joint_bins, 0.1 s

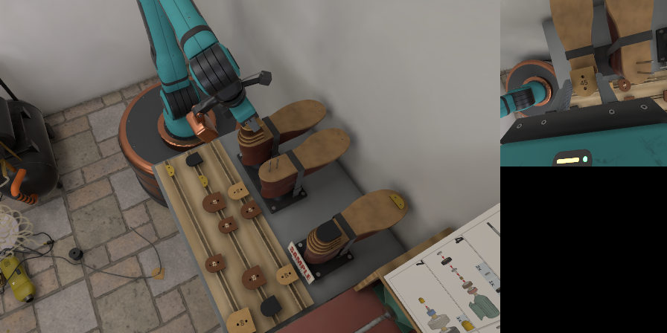R joints 11 -12 109 21 83 87, 539 -10 996, 6 35 -93, 98 -17 0, 45. Camera 982 -348 1707, -40 31 -86, 61 79 0

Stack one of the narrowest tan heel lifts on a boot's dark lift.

128 128 128 128 128 128 80
